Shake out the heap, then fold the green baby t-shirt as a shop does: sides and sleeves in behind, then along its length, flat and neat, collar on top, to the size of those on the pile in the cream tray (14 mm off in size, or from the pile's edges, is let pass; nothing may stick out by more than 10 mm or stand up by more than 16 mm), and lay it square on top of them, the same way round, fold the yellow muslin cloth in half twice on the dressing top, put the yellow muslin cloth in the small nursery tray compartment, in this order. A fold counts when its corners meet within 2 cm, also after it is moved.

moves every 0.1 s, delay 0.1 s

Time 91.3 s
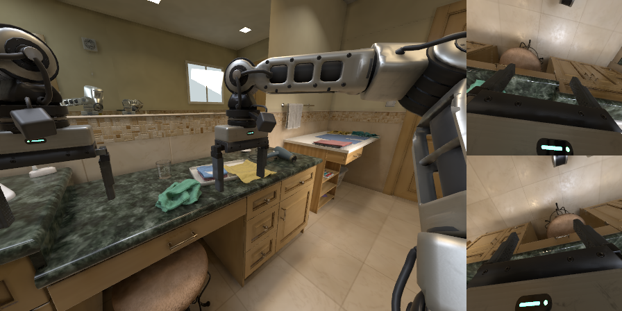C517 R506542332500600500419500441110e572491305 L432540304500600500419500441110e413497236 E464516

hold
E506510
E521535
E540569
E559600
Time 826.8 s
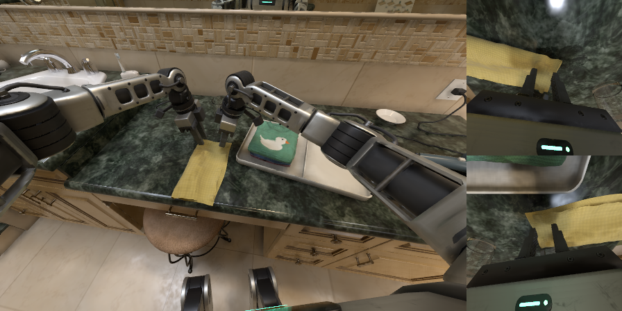C548 R491599354474597504486500401023e560556305 L473599357526597497514500599022e424536296 E494548

R502503491 L499504500
R502503489500500500494 L499504501500500500494
R501503489 L499505501
R501503490500500500495 L500505501500500500495
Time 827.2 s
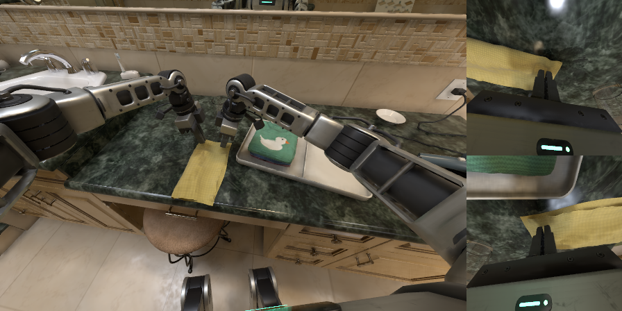C548 R492600350474597504486500401003e563558304 L473601357526597497514500599003e425537296 E494548

R501504493 L499505501
R501503495 L499505500
R500504497 L500505500
R500504499 L500505500
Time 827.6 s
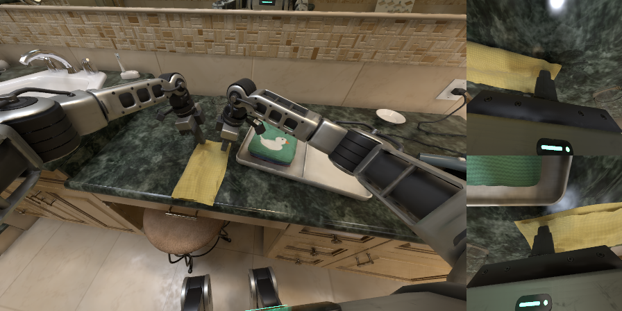C548 R492602347474597504486500401000e564559303 L473603357526597497514500599000e425538296 E494548

R500505500 L500505500
R500506500 L500505500
R500506500 L500504500
R500504501 L500504500
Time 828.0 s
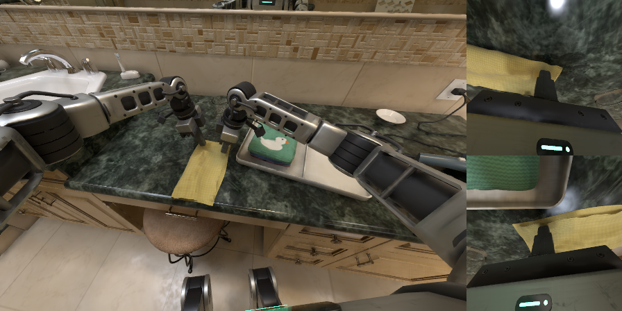C548 R492604347474597504486500401000e564560303 L473605357526597497514500599000e426539296 E494548

R500503501 L500503500
R500502500 L500502500
R500502500
R500501502
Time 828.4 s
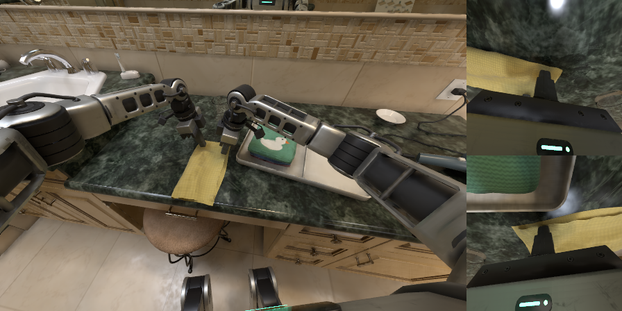C548 R492605347474597504486500401000e564561303 L473606357526597497514500599000e426540296 E494548

R501501503
R501500504
R501500506
R501500507
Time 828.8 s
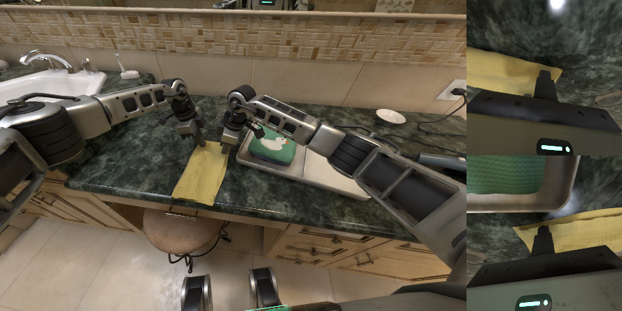C548 R492606348474597504486500401000e564560303 L473606357526597497514500599000e426540296 E494548

R501500507
R501500506
R501500506
R501500507
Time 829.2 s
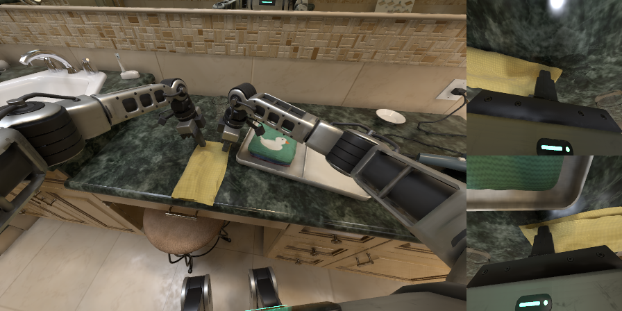C548 R493606351474597504486500401000e562559304 L473606357526597497514500599000e426540296 E494548

R501500507
R502500506
R501500505
R501500504
